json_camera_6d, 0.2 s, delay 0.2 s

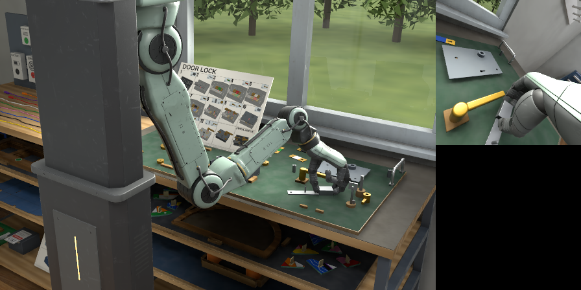R 335 131 1585, -2 93 37, 100 1 2, 37, tips 19 26 148, 31 82 150, 8 82 150, -13 48 76. Base. Camera 735, 1 -93 -37
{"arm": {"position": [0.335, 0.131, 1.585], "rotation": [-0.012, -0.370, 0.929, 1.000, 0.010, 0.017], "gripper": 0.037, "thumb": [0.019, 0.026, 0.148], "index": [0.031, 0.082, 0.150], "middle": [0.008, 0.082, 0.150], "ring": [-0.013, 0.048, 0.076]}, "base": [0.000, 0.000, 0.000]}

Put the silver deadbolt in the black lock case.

{"arm": {"position": [0.335, 0.119, 1.580], "rotation": [-0.012, -0.368, 0.930, 1.000, 0.005, 0.015], "gripper": 0.022, "thumb": [0.023, 0.064, 0.136], "index": [0.029, 0.064, 0.145], "middle": [0.007, 0.064, 0.143], "ring": [-0.013, 0.050, 0.071]}, "base": [0.000, 0.000, 0.000]}
